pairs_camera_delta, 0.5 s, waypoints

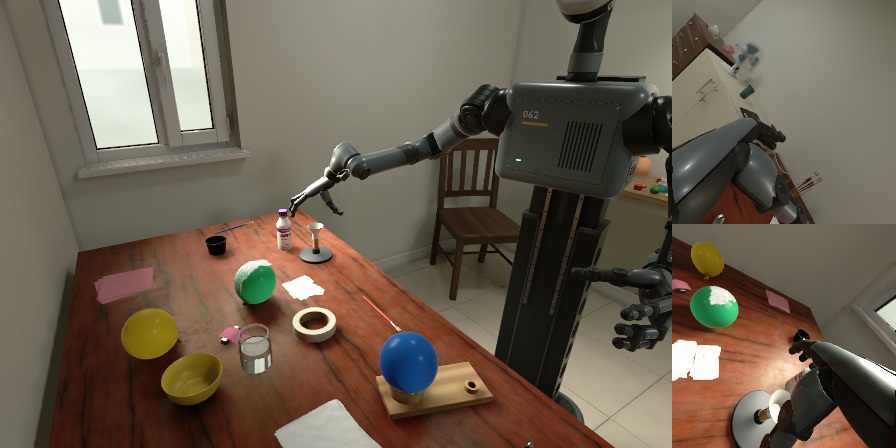R -64 -27 1268, 4 93 38, -100 2 5, 96, tips 17 -33 109, 31 126 109, 6 129 109, -20 126 108. L 391 105 556, -100 0 4, 3 -44 90, 96, tips 17 13 122, 29 -106 124, 6 -107 125, -18 -107 121. Base. Camera 648, -1 -92 -40

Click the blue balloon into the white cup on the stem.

R: position x=+60 y=+76 z=-158 rotation rx=-2.7 ry=-11.1 rz=-5.5 thumb thumb_x=+0 thumb_y=+1 thumb_z=+0 index index_x=+0 index_y=-2 index_z=+3 middle middle_x=+0 middle_y=-3 middle_z=+3 ring ring_x=+0 ring_y=+0 ring_z=+0 | L: position x=+0 y=+0 z=+0 | base forward=+0 left=+0 turn_left=+0.0
